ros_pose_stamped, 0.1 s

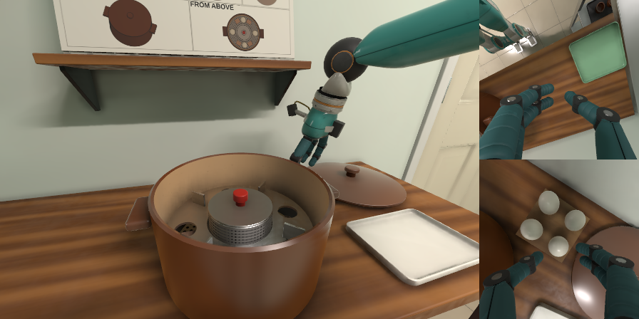R 582 -278 87, 27 8 -96, 53 -84 8, 52, tips 0 -33 145, 12 33 146, -12 40 147. L 389 322 208, 0 -1 -100, 47 88 -1, 16, tips 0 17 146, 12 -16 147, -12 -16 146. Base. Head -14 22. Camera 198 -23 275, 90 -23 -37, -24 -97 0
right_pose: {position: {x: 0.5815, y: -0.2778, z: 0.0870}, orientation: {x: 0.949, y: 0.282, z: 0.145, w: 0.001}}
right_gripper: {position: 0.0525}
right_thumb: {thumb_x: 0.0000, thumb_y: -0.0331, thumb_z: 0.1448}
right_index: {index_x: 0.0115, index_y: 0.0333, index_z: 0.1460}
right_middle: {middle_x: -0.0115, middle_y: 0.0397, middle_z: 0.1468}
left_pose: {position: {x: 0.3891, y: 0.3224, z: 0.2080}, orientation: {x: 0.241, y: 0.971, z: -0.004, w: 0.003}}
left_gripper: {position: 0.0157}
left_thumb: {thumb_x: 0.0000, thumb_y: 0.0170, thumb_z: 0.1455}
left_index: {index_x: 0.0115, index_y: -0.0158, index_z: 0.1466}
left_middle: {middle_x: -0.0115, middle_y: -0.0158, middle_z: 0.1464}
base: {forward: 0.0000, left: 0.0000, turn_left: 0.000}
head: {pan: -0.246, tilt: 0.383}

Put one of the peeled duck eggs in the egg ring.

right_pose: {position: {x: 0.5867, y: -0.2760, z: 0.0596}, orientation: {x: 0.948, y: 0.282, z: 0.145, w: 0.001}}
right_gripper: {position: 0.0573}
right_thumb: {thumb_x: 0.0000, thumb_y: -0.0375, thumb_z: 0.1450}
right_index: {index_x: 0.0115, index_y: 0.0369, index_z: 0.1463}
right_middle: {middle_x: -0.0115, middle_y: 0.0367, middle_z: 0.1468}
left_pose: {position: {x: 0.3893, y: 0.3224, z: 0.2078}, orientation: {x: 0.241, y: 0.971, z: -0.004, w: 0.002}}
left_thumb: {thumb_x: 0.0000, thumb_y: 0.0166, thumb_z: 0.1458}
left_index: {index_x: 0.0115, index_y: -0.0159, index_z: 0.1466}
left_middle: {middle_x: -0.0115, middle_y: -0.0154, middle_z: 0.1464}
base: {forward: 0.0000, left: -0.0001, turn_left: 0.000}
head: {pan: -0.244, tilt: 0.383}
